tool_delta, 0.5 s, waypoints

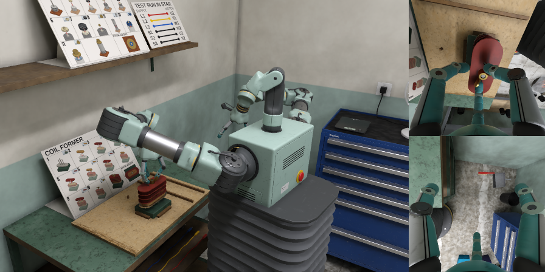R 152 673 1649, -21 91 36, 84 -2 55, 142, tips 0 -82 147, 71 41 147, -71 41 147. L -208 720 1276, 0 100 0, 99 0 11, 37, tips 0 23 146, 21 -12 146, -29 -11 148. Camera 878, 1 39 92, 100 -1 0

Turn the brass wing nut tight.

R499498498500500500500t500500500i500500500m500500500 L494496495499500459503t500506501i504498500m510495498
